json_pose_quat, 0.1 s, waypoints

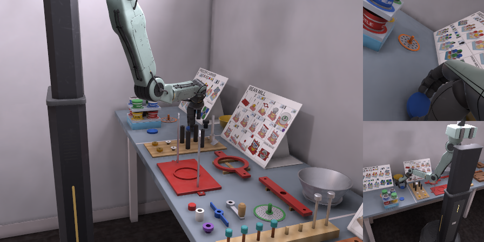R 499 394 39, 0 0 -100, 32 95 0, 52, tips 19 21 149, 31 91 150, 8 92 150, -13 49 74. Base. Camera -120 -1259 600, 31 91 -29, 95 -32 2
{"arm": {"position": [0.499, 0.394, 0.039], "rotation": [0.001, -0.161, -0.987, -0.001], "gripper": 0.052, "thumb": [0.019, 0.021, 0.149], "index": [0.031, 0.091, 0.150], "middle": [0.008, 0.092, 0.150], "ring": [-0.013, 0.049, 0.074]}, "base": [0.000, 0.000, 0.000]}

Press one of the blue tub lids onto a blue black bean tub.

{"arm": {"position": [0.483, 0.408, 0.094], "rotation": [0.001, -0.227, -0.974, -0.002], "gripper": 0.038, "thumb": [0.020, 0.025, 0.148], "index": [0.031, 0.089, 0.150], "middle": [0.008, 0.091, 0.150], "ring": [-0.013, 0.049, 0.072]}, "base": [0.000, 0.000, -0.001]}
